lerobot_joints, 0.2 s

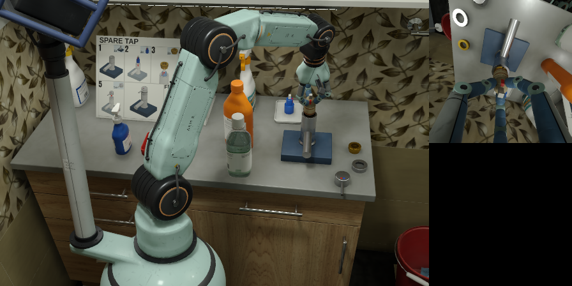R joints 36 17 86 14 63 -126, 455 -280 210, 18 3 -98, 8 100 4, 18, tips 0 -16 145, 15 8 146, -15 8 145. Torso joints 236. Camera -781 -447 1069, 72 28 -64, 32 -94 -6
{"j1.pos": 35.7, "j2.pos": 17.0, "j3.pos": 85.6, "j4.pos": 14.3, "j5.pos": 62.8, "j6.pos": -126.2, "grip.pos": 12, "thumb_x.pos": 0.0, "thumb_y.pos": -16.2, "thumb_z.pos": 145.3, "index_x.pos": 14.8, "index_y.pos": 8.4, "index_z.pos": 145.6, "middle_x.pos": -14.9, "middle_y.pos": 8.5, "middle_z.pos": 145.4, "t1.pos": 236.3}

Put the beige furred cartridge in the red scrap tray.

{"j1.pos": 35.8, "j2.pos": 16.9, "j3.pos": 85.7, "j4.pos": 14.3, "j5.pos": 62.7, "j6.pos": -126.2, "grip.pos": 2, "thumb_x.pos": 0.0, "thumb_y.pos": 2.7, "thumb_z.pos": 134.9, "index_x.pos": -9.3, "index_y.pos": -5.3, "index_z.pos": 129.2, "middle_x.pos": 9.6, "middle_y.pos": -5.2, "middle_z.pos": 129.3, "t1.pos": 236.3}
